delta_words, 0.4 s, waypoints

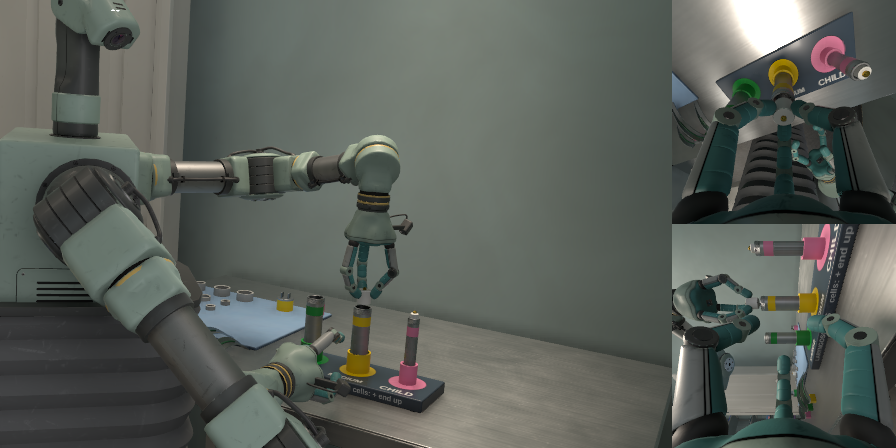R 17 424 1262, 45 0 89, -45 87 22, 61, tips 0 -39 146, 33 19 146, -33 19 146. L 81 340 1403, 0 100 -1, 93 0 -36, 20, tips 0 17 146, 16 -10 146, -16 -9 146. Base. Camera 520, 1 16 99, 100 -8 0

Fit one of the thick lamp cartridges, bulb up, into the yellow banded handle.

R right 0t500500500i500500500m500500500 L down 14 away 1 tipnear 1 close 15t500489495i484508491m515507493 B500500500
